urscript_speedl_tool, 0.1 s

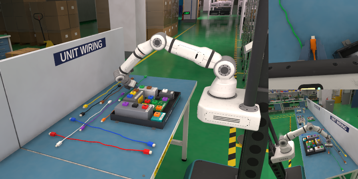R -8 621 1595, 52 65 55, 73 0 -68, 14. Base. Camera 636, -1 37 93, 100 4 0

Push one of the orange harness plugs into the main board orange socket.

speedl(in_tool([0.000, 0.000, 0.000, 0.00, 0.00, 0.00]), a=5)
rq_move(255)
set_base([0.000, 0.000, 0.00])
